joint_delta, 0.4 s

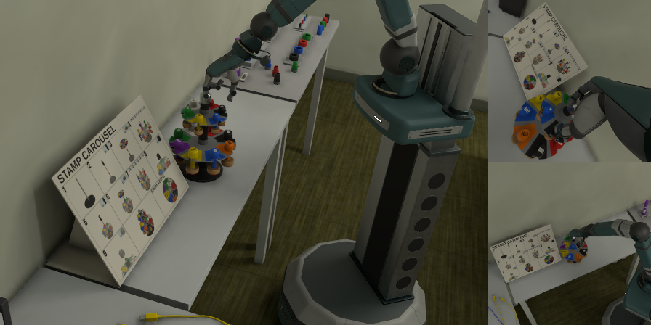R joints 7 18 116 8 0, 594 -49 265, 0 0 -100, 99 -12 0, 31, tips 15 15 124, 15 78 125, 7 43 74. Torso joints 701. Base. Camera 1074 1407 1071, -31 -77 -55, -95 31 9

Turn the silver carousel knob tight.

R511518470513497502t500500500i499502500m500500500 B500500500
